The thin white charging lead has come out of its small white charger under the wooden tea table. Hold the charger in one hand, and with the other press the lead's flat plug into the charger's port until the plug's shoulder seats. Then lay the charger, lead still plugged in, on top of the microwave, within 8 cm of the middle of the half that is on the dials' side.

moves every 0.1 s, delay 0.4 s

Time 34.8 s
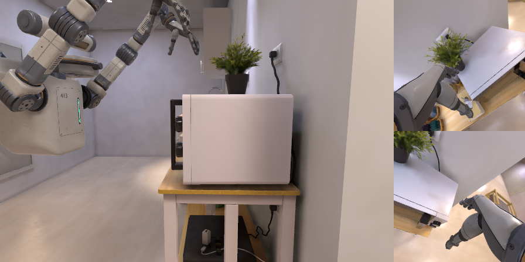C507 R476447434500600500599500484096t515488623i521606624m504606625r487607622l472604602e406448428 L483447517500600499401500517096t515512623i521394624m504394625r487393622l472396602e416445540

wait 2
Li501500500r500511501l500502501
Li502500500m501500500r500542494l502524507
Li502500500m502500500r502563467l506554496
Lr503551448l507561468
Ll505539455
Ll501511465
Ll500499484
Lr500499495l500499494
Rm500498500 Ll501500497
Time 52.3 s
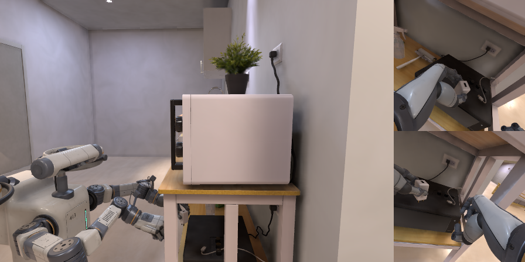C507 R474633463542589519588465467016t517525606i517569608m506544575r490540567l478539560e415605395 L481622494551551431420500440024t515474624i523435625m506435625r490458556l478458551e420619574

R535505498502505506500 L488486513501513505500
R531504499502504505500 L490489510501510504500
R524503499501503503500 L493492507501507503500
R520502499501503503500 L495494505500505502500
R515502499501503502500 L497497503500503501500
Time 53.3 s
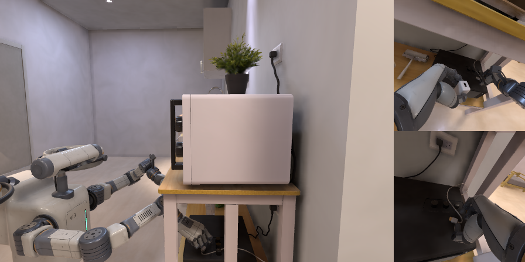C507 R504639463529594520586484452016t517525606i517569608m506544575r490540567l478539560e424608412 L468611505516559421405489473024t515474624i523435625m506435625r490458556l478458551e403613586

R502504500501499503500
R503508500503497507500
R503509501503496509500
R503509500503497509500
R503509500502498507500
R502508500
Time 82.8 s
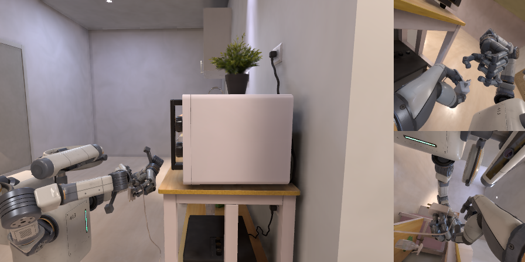C507 R430584488543538582415486551020t516522606i517571607m507543574r490540566l478539559e386569392 L430597492431543442433494574023t512473624i525436626m507434627r490457556l478458551e412616581

R477511492500499501500e489517484 L503496492509499485500
R480509493500499501500 L505495487509499484500
R483507494 L506494483510499484500
R486506495500499501500 L507493481509499484500
R489504497 L508493479508499485500
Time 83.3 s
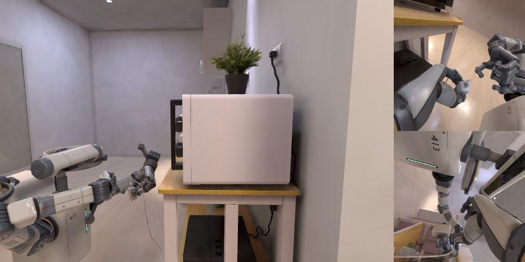C507 R415591481541538583415483550020t517522606i517572608m507543574r490540566l478539559e375576380 L431596491443563448431498573023t512473624i525436626m507434627r490457556l478458551e416612578

R492503498501500501500 L509494478508499485500
R496501499 L508495481506499488500
L506496484505500490500
R500500500 L505497489504500492500
L503498492503499495500
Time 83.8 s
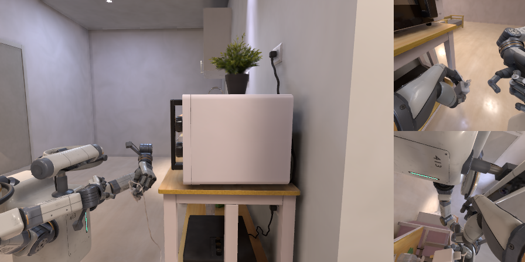C507 R408593479540538583415481550020t516522606i517572608m507543574r490540566l478539559e370581376 L436594481466585459431507572023t512473624i525436626m507434627r490457556l478458551e426602567

L501498496501499498500
L500499499
hold
hold
L500500500
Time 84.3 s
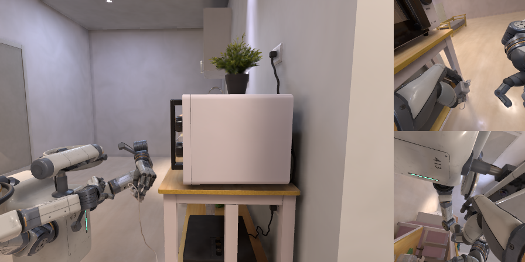C507 R408594479540537584415481549020t516522606i517572608m507543574r490540566l478539559e370581376 L438592475477591465431510572023t512473624i525436626m507434627r490457556l478458551e429597561

hold
hold
hold
R500497500 L500497500e498495502
R500493500e502494499 L500493500e498491502
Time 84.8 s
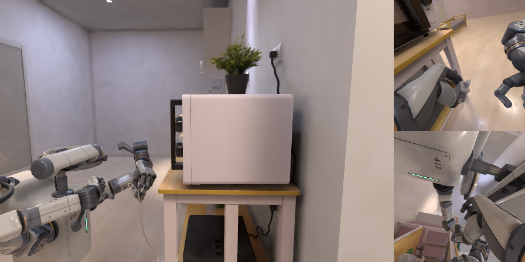C507 R408594479540537584415481549020t516522606i517572608m507543574r490540566l478539559e370581376 L438592475477590464431511572023t512473624i525436626m507434627r490457556l478458551e429597561

R500488500e502489499 L500488500e499487501
R500483500e501484500 L500483500e500483500
R500478500e500480501 L500478500e500479499
R500475500e500478501 L500475500e500477498
R500476500e500478501 L500476500e500478499
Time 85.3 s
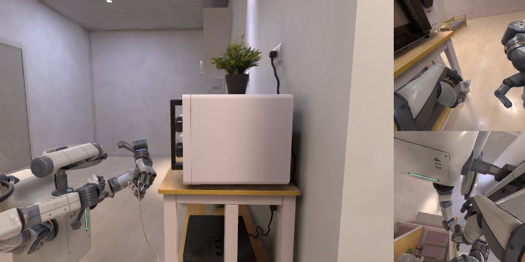C507 R408590479540537584415481549020t516522606i517572608m507543574r490540566l478539559e371578375 L438589475477590464431511572023t512473624i525436626m507434627r490457556l478458551e428594561

R500479500e500479500 L500478500e500479500
R500480500e500480500 L500480500e500480500
R500480500e500480500 L500480500e500480500
R500479500e500479500 L500479500e500480500
R500478500e500478500 L500478500e500479500
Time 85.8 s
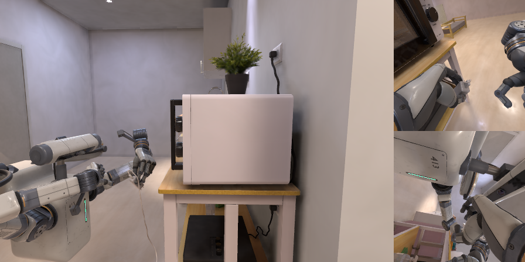C507 R408579479540538584415481549020t516522606i517572608m507543574r490540566l478539559e370569376 L438578475477590464431511572023t512473624i525436626m507434627r490457556l478458551e428584561

R500479500e500479500 L500479500e500479500
R500481500e500480500 L500480500e500480501
R500480500e500480500 L500480500e500480500
R500479500e500480500 L500480500e500480500
R500480500e500480500 L500479500e500480500
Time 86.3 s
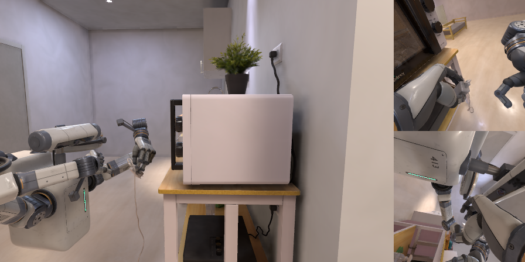C507 R408566479540538584415481549020t516522606i517572608m507543574r490540566l478539559e370555376 L438565475477590464431511572023t512473624i525436626m507434627r490457556l478458551e429570561

R500481500e500480500 L500480500e500480500
R500481500e501480500 L500481500e500481501
R500480500e501479500 L500480500e500479501
R500478500e500478500 L500478500e500478500
R500479499e500479500 L500479500e500479500
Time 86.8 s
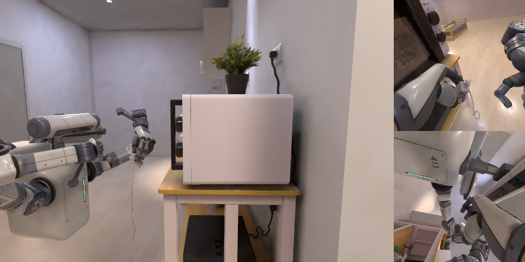C507 R408555479540538584415481549020t516522606i517572608m507543574r490540566l478539559e370544376 L438554475477590464431511572023t512473624i525436626m507434627r490457556l478458551e429559561

R500481500e500479500 L500480500e500480501
R500485500e501481499 L500485500e499482503
R499491500e501488499 L500492500e498489502
L500496500
hold
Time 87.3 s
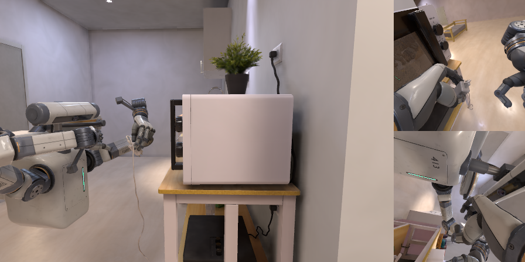C507 R408544479540537584415481549020t516522606i517572608m507543574r490540566l478539559e370532376 L438542475477590464431511572023t512473624i525436626m507434627r490457556l478458551e429547561

hold
hold
hold
hold
hold
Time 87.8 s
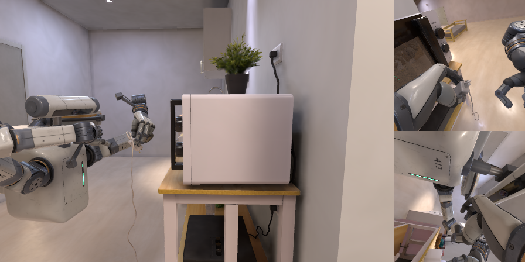C507 R407541479540537584415481549020t516522606i517572608m507543574r490540566l478539559e370529375 L438540475477590464431511572023t512473624i525436626m507434627r490457556l478458551e428544562

hold
R500498500 L500498500
R500494500e501493501 L500494500e500494500
R500488500e501487501 L500488500e500488500
R500484500e501482500 L500483500e500483501
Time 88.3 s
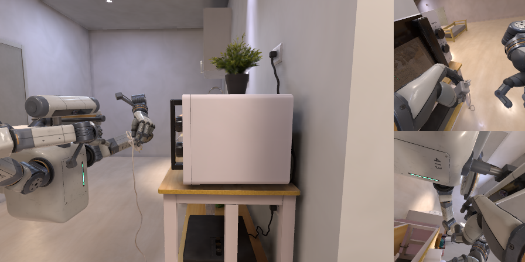C507 R407541479540537584415481549020t516522606i517572608m507543574r490540566l478539559e370529375 L438540475477590464431511572023t512473624i525436626m507434627r490457556l478458551e428544561

R500480500e501479500 L500479500e500479500
R500475500e500477501 L500476500e500477499
R500472500e500476502 L500473500e500476498
R500474500e500477501 L500474500e500477498
R500478500e501479500 L500478500e500478500
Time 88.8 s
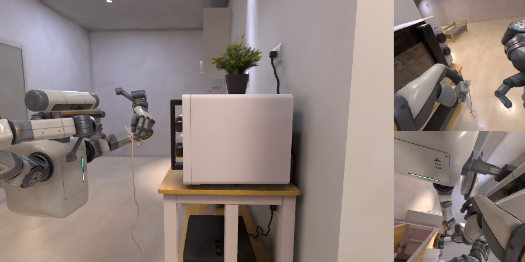C507 R408535479540538584415481549020t516522606i517572608m507543574r490540566l478539559e370524375 L438534475477590464431511572023t512473624i525436626m507434627r490457556l478458551e428540561

R500478500e501478500 L500477500e500478500
R500478500e500477501 L500477500e500478500
R500478500e500478501 L500478500e500479500
R500480500e501479500 L500480500e499479501
R500478500e501478500 L500478500e499478501
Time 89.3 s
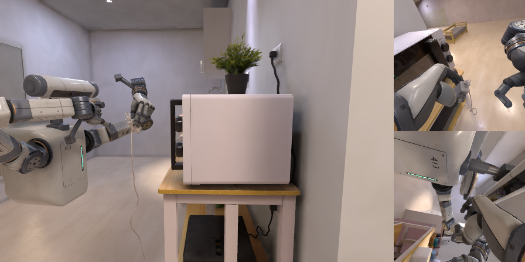C507 R408520479540538584415481549020t516522606i517572608m507543574r490540566l478539559e370509376 L438519475477591464431511572023t512473624i525436626m507434627r490457556l478458551e429524561

R500477500e500477500 L500477500e500478500
R500479500e500478500 L500479500e500479500
R500479500e500478500 L500479500e500479500
R500478500e501478500 L500478500e500478500
R500478500e501478500 L500477500e500478500
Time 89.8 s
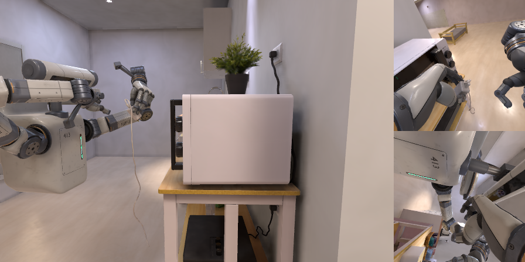C507 R408508479540537584415481549020t516522606i517572608m507543574r490540566l478539559e370497376 L438507475477590464431511572023t512473624i525436626m507434627r490457556l478458551e429512561

R500478500e500478500 L500478500e499478500
R500479500e500479500 L500479500e499479501
R500481500e501479500 L500481500e499480501
R500484500e501480499 L500484500e499482502
R500490500e501486500 L500489500e499487502
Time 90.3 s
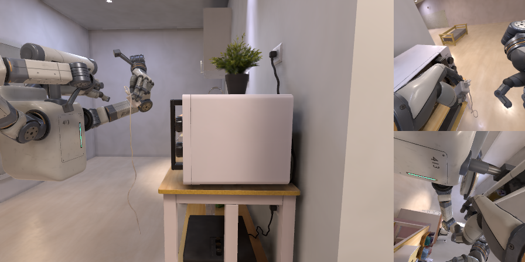C507 R408497479540538584415481549020t516522606i517572608m507543574r490540566l478539559e370488376 L438496475477590464431511572023t512473624i525436626m507434627r490457556l478458551e429503561

R500495500e500494500 L500495500
hold
hold
hold
hold
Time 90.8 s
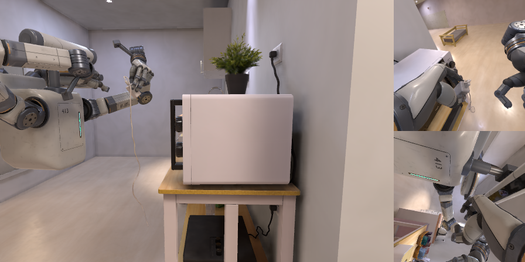C507 R408489479540538584415481549020t516522606i517572608m507543574r490540566l478539559e371477375 L438488475477590464431511572023t512473624i525436626m507434627r490457556l478458551e428492562

hold
R500500500
hold
hold
hold
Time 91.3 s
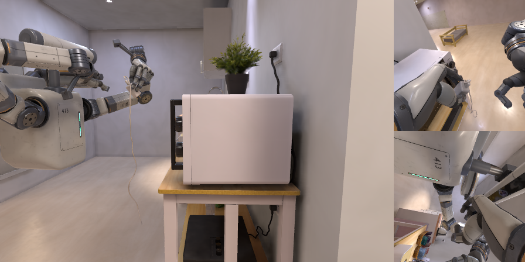C507 R408489479540537584415481549020t516522606i517572608m507543574r490540566l478539559e370477375 L438488475477590464431511572023t512473624i525436626m507434627r490457556l478458551e428492562

hold
hold
hold
hold
hold
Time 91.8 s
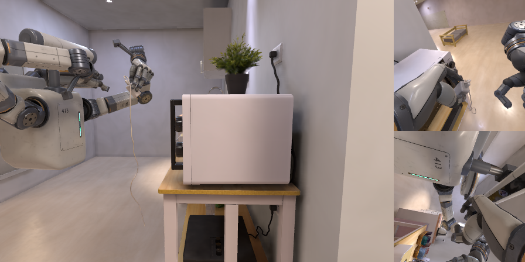C507 R408489479540537584415481549020t516522606i517572608m507543574r490540566l478539559e371477375 L438488475477590464431511572023t512473624i525436626m507434627r490457556l478458551e428492561

hold
hold
hold
hold
hold
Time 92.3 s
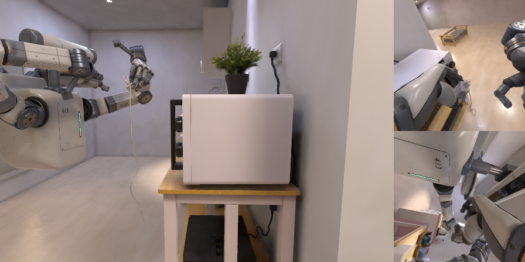C507 R408489479540537584415481549020t516522606i517572608m507543574r490540566l478539559e371477375 L438488475477590464431511572023t512473624i525436626m507434627r490457556l478458551e428492561

hold
hold
hold
hold
hold
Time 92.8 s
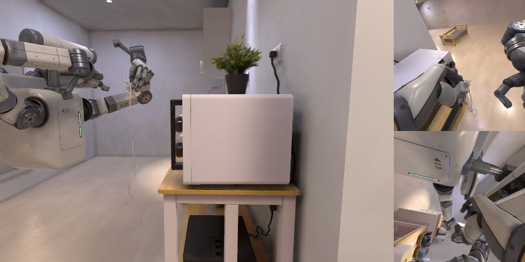C507 R408489479540537584415481549020t516522606i517572608m507543574r490540566l478539559e371477375 L438488475477590464431511572023t512473624i525436626m507434627r490457556l478458551e428492561

L509497499501500496500
L520494497503500493500
L531491494506500490500
L538488492507500487500
L542487491507500485500
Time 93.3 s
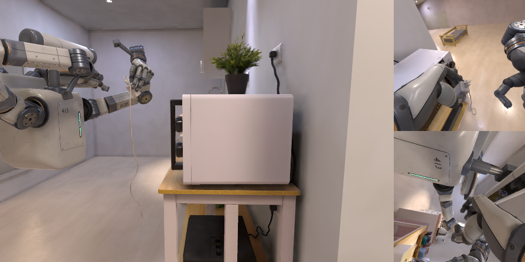C507 R408489479540537584415481549020t516522606i517572608m507543574r490540566l478539559e371477375 L439488475477591464431511572023t512473624i525436626m507434627r490457556l478458551e428492561

L544488491507500484500
L546490490508500483500
L546492488508500483500
L546494486507500484500e503489475
L546496485507499484500
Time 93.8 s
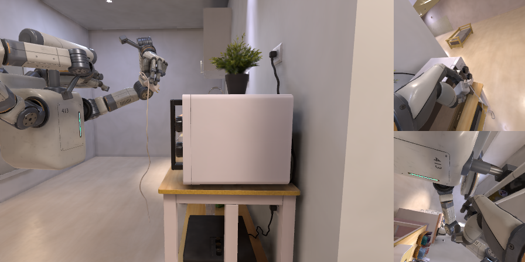C507 R408489479540537583415481549020t516522606i517572608m507543574r490540566l478539559e371477375 L461482471501597476435519574023t512473624i525436626m507434627r490457556l478458551e433486549

L545498484507499483500
L545502481507500483500
L545505479507500484500
L543506479507500485500
L540507480506500485500
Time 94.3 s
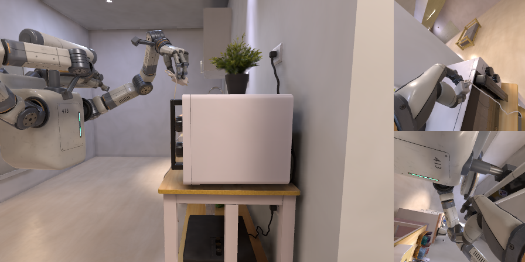C507 R408489479540537583415481549020t516522606i517572608m507543574r490540566l478539559e370477375 L486479463530595489442527577023t512473624i525436626m507434627r490457556l478458551e435481534

L536507482505500486500
L530508485504499489500
L524510488503499491500
L515511493
R500500500 L507511497
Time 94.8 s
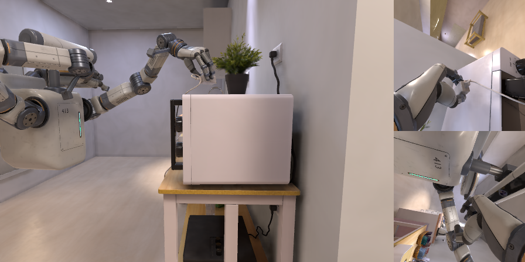C507 R408489479540538583415481549020t516522606i517572608m507543574r490540566l478539559e370477375 L509482453554584500450532580023t512473624i525436626m507434627r490457556l478458551e435482517

L503507499500501499500
hold
L500499500500500500500
hold
hold
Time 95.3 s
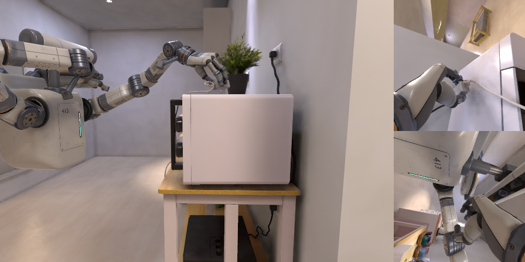C507 R408489479540537584415481549020t516522606i517572608m507543574r490540566l478539559e370477375 L517487449560580503452533581023t512473624i525436626m507434627r490457556l478458551e436485511

hold
hold
L500500500
L500502500
L500503501
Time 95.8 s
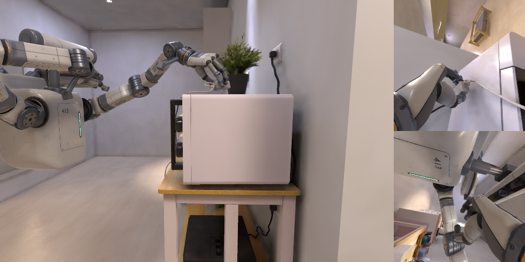C507 R408489479540537584415481549020t516522606i517572608m507543574r490540566l478539559e370477375 L517487449560580503452533581023t512473624i525436626m507434627r490457556l478458551e436485511

L500504501
L500504500
L500505499
L500505500
L500504500
L500504500e500499504
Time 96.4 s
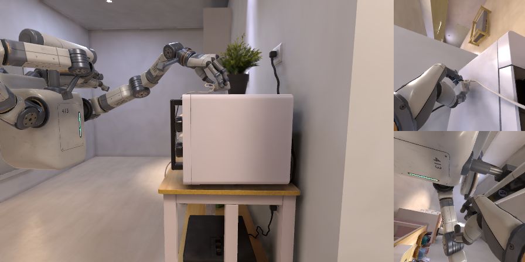C507 R408489479540537584415481549020t516522606i517572608m507543574r490540566l478539559e370477375 L517488449561580503452533581023t512473624i525436626m507434627r490457556l478458551e436486512

L500504500
L500504500
L500505500
L500499500
hold
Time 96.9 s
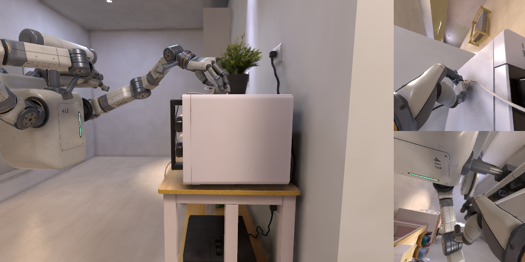C507 R408489479540537584415481549020t516522606i517572608m507543574r490540566l478539559e370477375 L517490449561580503452533581023t512473624i525436626m507434627r490457556l478458551e437487514

hold
hold
hold
hold
Lt504476493i497513496m499514495
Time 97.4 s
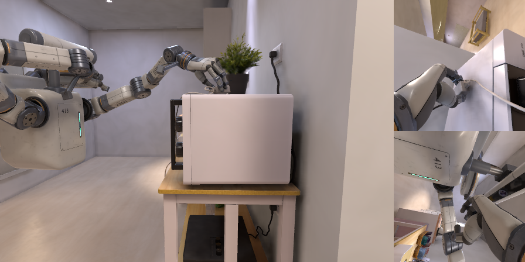C507 R408489479540537584415481549020t516522606i517572608m507543574r490540566l478539559e370477375 L517490449560580503452533581023t512473624i525436626m507434627r490457556l478458551e437487514

Lt501493499i499504499m500504499
Lt500501500i500499500m500499500
Lt500503500i500496500m500496500
Lt501504499i500493499m500494499
L500499500t502512499i500487499m499488498r500500503l500501501
Lt502508500i499490500m499492499r500501504l501502505
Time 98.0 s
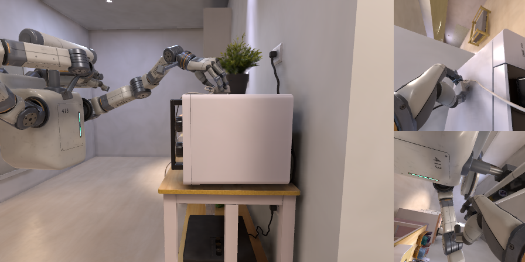C507 R408489479540537584415481549020t516522606i517572608m507543574r490540566l478539559e370477375 L517490449560580503452533581025t512475625i525436626m508433627r490457556l478458551e437487514

Lt502504500i499495500m499496499r500504505l501502507
Lr500502506
Lt502498500r500500504l500500503
Lm500501500r500499503l500500502
Lt502499501r500500502
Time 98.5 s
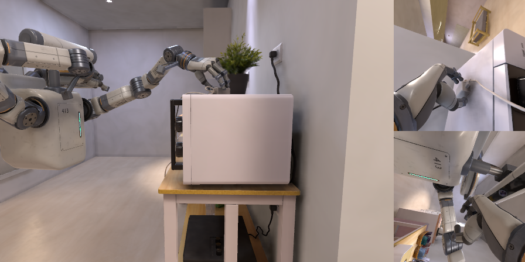C507 R408489479540537584415481549020t516522606i517572608m507543574r490540566l478539559e370477375 L517490449560580503452533581046t513484624i525423626m507422626r490457559l478459552e437487514

L500500500l500501501
L500499500
Lt502500500
L500498500r500500501
L499495500
L494487500t499500500
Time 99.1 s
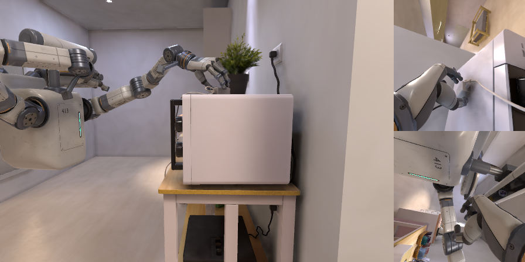C507 R408489479540537584415481549020t516522606i517572608m507543574r490540566l478539559e370477375 L517490449561580503452533581044t515483625i524423626m507423625r490460565l478461559e437486513

L487480501
L476477504
L469480508
L468485509
L472490508
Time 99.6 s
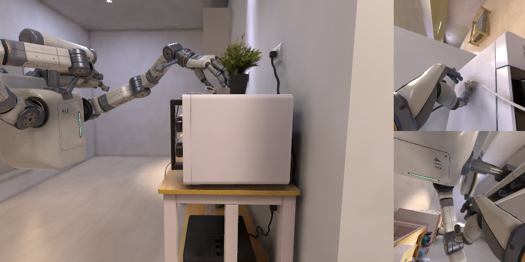C507 R408489479540537584415481549020t516522606i517572608m507543574r490540566l478539559e370477375 L515486449560580503452533581044t516483625i524423626m507423625r490460566l478461559e436484514

L479493506
L486496504
L493498501
L498499500
hold
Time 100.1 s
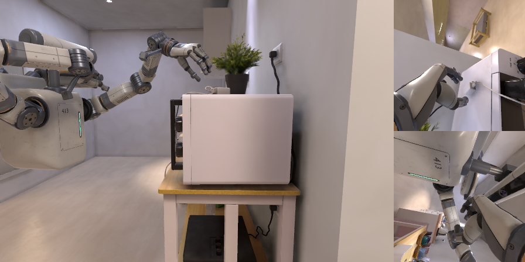C507 R408489479540537584415481549020t516522606i517572608m507543574r490540566l478539559e370477375 L501478453561579503452534581044t515483625i524423626m507423625r490460566l478461559e435480524

hold
hold
hold
hold
hold
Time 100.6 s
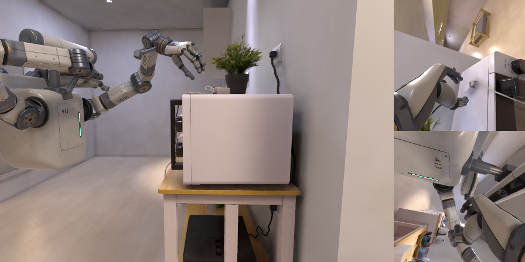C507 R408489479540537584415481549020t516522606i517572608m507543574r490540566l478539559e370477375 L497476454561579503452533581044t515483625i524423626m507423625r490460566l478461559e435480526

hold
hold
hold
hold
hold
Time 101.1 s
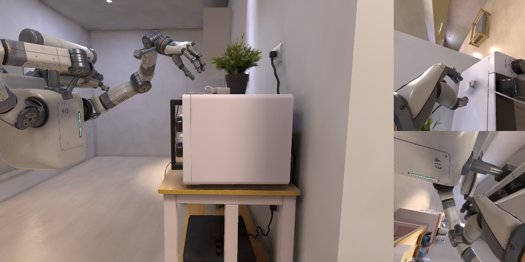C507 R408489479540537584415481549020t516522606i517572608m507543574r490540566l478539559e370477375 L497476454561579503452533581044t515483625i524423626m507423625r490460566l478461559e435480526

done
